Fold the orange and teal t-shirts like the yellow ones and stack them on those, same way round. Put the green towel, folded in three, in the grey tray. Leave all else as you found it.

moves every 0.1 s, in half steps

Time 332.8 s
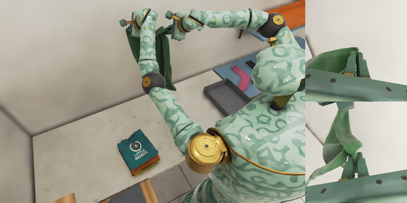C548 R509627474449555566514430570008e610603431 L462630488450557565513430571004e494633388

Le486476488
Le488478489
R503498497 L505498494e486482488
R508500498501500498500 L507498489501500498500
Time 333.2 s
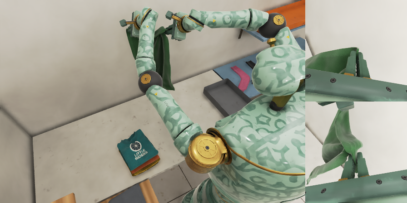C548 R510627474449555566514430570008e610603431 L462630487450557565512430570004e491628386

R518498497503498495500 L513496481503500495500
R528500496504498493500 L520500469503498491500
R538500495505498488500 L531498455505496488500
R546500493506496484500 L538498447506496486500
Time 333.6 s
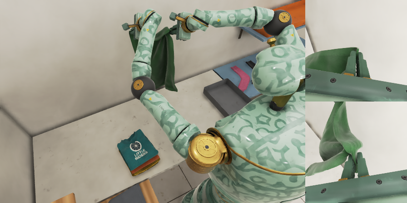C548 R516628473452557567508427568008e614600431 L467630480453558566506427568004e484631382

R552502493506496484500 L543498439506496484500
R554502492506496484500 L543500439506496484500
R555502494507496481500 L543498439508496483500
R555502494507496481500 L543500439508496483500e468504468
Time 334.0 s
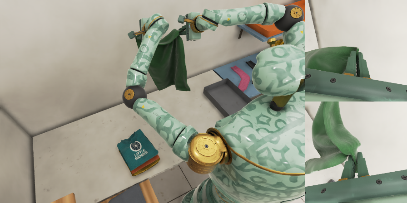C548 R527628472457559568496423564008e623596431 L476630467458560569495423564004e475635375

R554502492508496483500 L542500437505496482500
R554502492506496484500 L542498437505494482500
R552502493506496484500 L543498439506494484500
R552502493507496481500 L543498441506496484500
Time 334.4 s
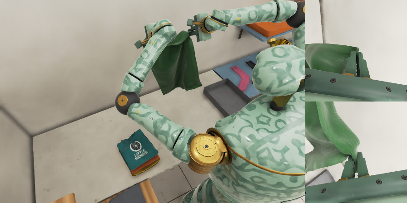C548 R539629471462561570484421560008e631593430 L485630454463561570484421560004e470635368

R548502494508496483500 L538498445506496484500
R542500494506496486500 L533498450506496486500
R532502497503498489500 L525498463503498489500
R520502498502500493500 L517498478502498493500
